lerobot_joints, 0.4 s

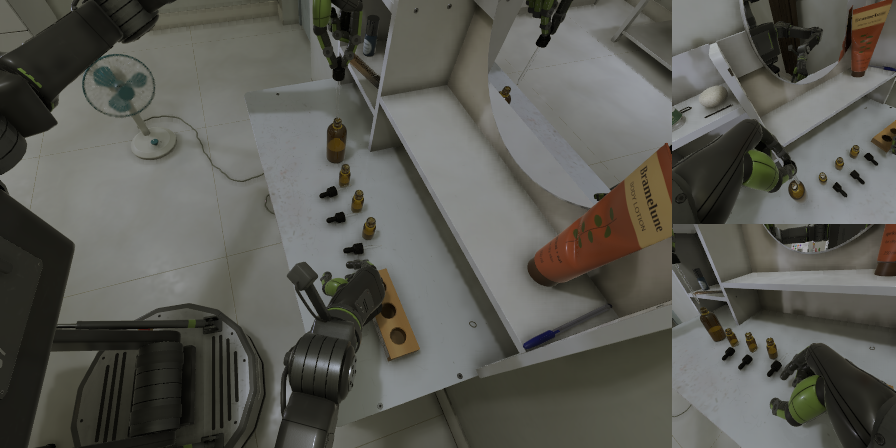R joints 71 32 -83 100 -118 37 -110, 499 55 55, -19 64 -74, 96 29 0, 17, tips 15 24 124, 15 69 125, 6 43 74, -10 40 66, -22 39 60. L joints 86 65 -56 83 93 -78 20, 545 357 255, -1 -36 -93, -100 7 -2, 0, tips 16 -38 124, 16 -55 125, 6 -44 65, -10 -42 58, -21 -41 52. Torso joints 279. Base. Camera 428 -161 594, 13 50 -86, 98 -19 4
{"right_j1.pos": 71.1, "right_j2.pos": 32.4, "right_j3.pos": -83.0, "right_j4.pos": 100.0, "right_j5.pos": -117.7, "right_j6.pos": 36.7, "right_j7.pos": -109.7, "right_grip.pos": 18, "right_thumb_x.pos": 14.7, "right_thumb_y.pos": 23.9, "right_thumb_z.pos": 124.2, "right_index_x.pos": 15.2, "right_index_y.pos": 68.8, "right_index_z.pos": 125.0, "right_middle_x.pos": 6.4, "right_middle_y.pos": 43.5, "right_middle_z.pos": 74.3, "right_ring_x.pos": -9.9, "right_ring_y.pos": 40.3, "right_ring_z.pos": 66.3, "right_little_x.pos": -21.6, "right_little_y.pos": 39.2, "right_little_z.pos": 60.1, "left_j1.pos": 86.0, "left_j2.pos": 64.6, "left_j3.pos": -56.2, "left_j4.pos": 82.8, "left_j5.pos": 93.0, "left_j6.pos": -77.8, "left_j7.pos": 20.3, "left_grip.pos": 0, "left_thumb_x.pos": 15.6, "left_thumb_y.pos": -38.0, "left_thumb_z.pos": 123.8, "left_index_x.pos": 16.2, "left_index_y.pos": -55.3, "left_index_z.pos": 124.6, "left_middle_x.pos": 6.3, "left_middle_y.pos": -44.1, "left_middle_z.pos": 64.5, "left_ring_x.pos": -9.9, "left_ring_y.pos": -42.0, "left_ring_z.pos": 57.8, "left_little_x.pos": -21.4, "left_little_y.pos": -41.3, "left_little_z.pos": 52.1, "t1.pos": 279.1, "forward.pos": 0.0, "left.pos": 0.0, "turn_left.pos": 0.0}

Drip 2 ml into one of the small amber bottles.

{"right_j1.pos": 71.1, "right_j2.pos": 32.5, "right_j3.pos": -83.0, "right_j4.pos": 100.0, "right_j5.pos": -117.6, "right_j6.pos": 36.7, "right_j7.pos": -109.8, "right_grip.pos": 18, "right_thumb_x.pos": 14.8, "right_thumb_y.pos": 23.7, "right_thumb_z.pos": 124.2, "right_index_x.pos": 15.1, "right_index_y.pos": 69.1, "right_index_z.pos": 125.0, "right_middle_x.pos": 6.4, "right_middle_y.pos": 43.5, "right_middle_z.pos": 74.4, "right_ring_x.pos": -9.9, "right_ring_y.pos": 40.3, "right_ring_z.pos": 66.4, "right_little_x.pos": -21.4, "right_little_y.pos": 39.2, "right_little_z.pos": 60.1, "left_j1.pos": 85.0, "left_j2.pos": 65.8, "left_j3.pos": -56.0, "left_j4.pos": 82.6, "left_j5.pos": 93.0, "left_j6.pos": -76.9, "left_j7.pos": 19.2, "left_grip.pos": 0, "left_thumb_x.pos": 16.0, "left_thumb_y.pos": -43.1, "left_thumb_z.pos": 122.4, "left_index_x.pos": 16.8, "left_index_y.pos": -50.9, "left_index_z.pos": 123.0, "left_middle_x.pos": 6.2, "left_middle_y.pos": -44.0, "left_middle_z.pos": 64.8, "left_ring_x.pos": -10.1, "left_ring_y.pos": -41.7, "left_ring_z.pos": 57.8, "left_little_x.pos": -21.0, "left_little_y.pos": -40.7, "left_little_z.pos": 52.4, "t1.pos": 279.1, "forward.pos": 0.0, "left.pos": 0.1, "turn_left.pos": 0.0}
